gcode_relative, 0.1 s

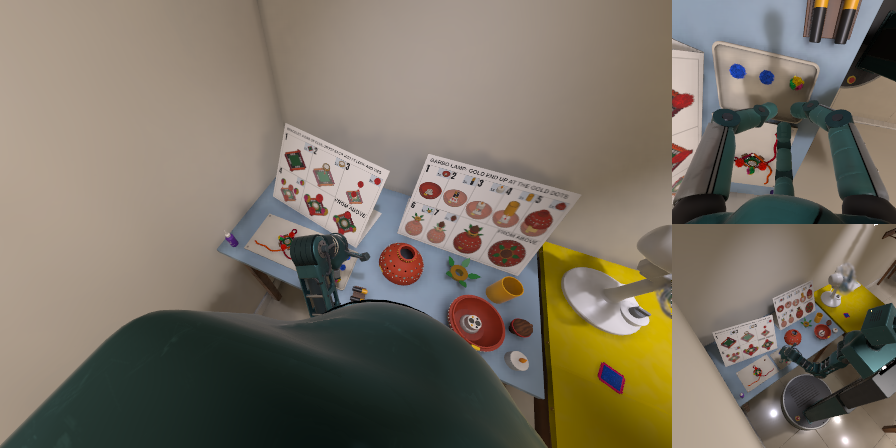R 326 179 823, 2 2 -100, -97 23 -2, 19, tips 0 -18 152, 15 9 153, -15 9 153. Base. Camera 91 34 1487, 48 27 -84, 48 -87 0

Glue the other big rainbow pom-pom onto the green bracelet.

G91 G1 X-2.7 Y-6.4 Z-2.2 A-0.7 B0.3 C-0.3 S19.2
